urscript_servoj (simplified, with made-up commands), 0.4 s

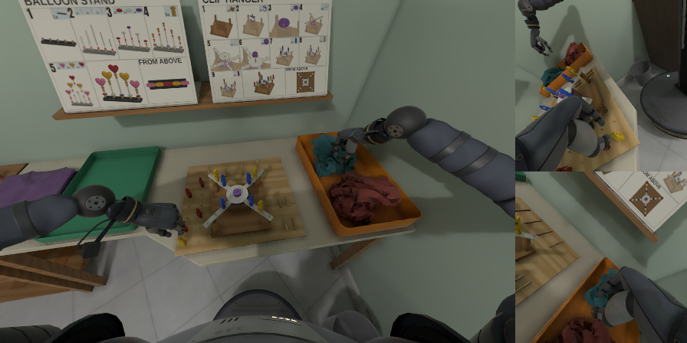R joints 66 64 -63 107 68 -64 23, 562 -286 222, 0 0 -100, 95 32 0, 8, tips 15 31 125, 16 63 126, 6 44 74, -10 40 66, -21 39 60. L joints 92 86 -119 127 106 -43 -56, 331 260 111, 0 0 -100, -15 99 0, 8, tips 15 -30 124, 15 -63 126, 7 -43 74, -10 -40 66, -22 -39 59. Torso joints 709. Base. Head 0 49. Camera 126 1 638, 66 0 -75, 0 -100 0
right: servoj([1.1551, 1.1210, -1.0920, 1.8634, 1.1876, -1.1145, 0.4085])
right: rq_move(235)
right: set_thumb([0.015, 0.031, 0.125])
right: set_index([0.016, 0.063, 0.126])
right: set_middle([0.006, 0.044, 0.074])
right: set_ring([-0.010, 0.040, 0.066])
right: set_little([-0.021, 0.039, 0.060])
left: servoj([1.6065, 1.4958, -2.0701, 2.2181, 1.8459, -0.7418, -0.9798])
left: rq_move(234)
left: set_thumb([0.015, -0.030, 0.124])
left: set_index([0.015, -0.063, 0.126])
left: set_middle([0.007, -0.043, 0.074])
left: set_ring([-0.010, -0.040, 0.066])
left: set_little([-0.022, -0.039, 0.059])
set_torso([0.709])
set_base([0.000, 0.000, 0.0000])
set_head([-0.0001, 0.8534])

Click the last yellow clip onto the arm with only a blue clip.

right: servoj([1.1558, 1.1206, -1.0923, 1.8645, 1.1861, -1.1155, 0.4097])
left: servoj([1.5815, 1.4797, -2.0808, 2.1980, 1.8366, -0.7161, -0.9889])
left: rq_move(235)
left: set_ring([-0.010, -0.041, 0.065])
left: set_little([-0.021, -0.039, 0.059])
set_base([0.000, 0.000, 0.0001])
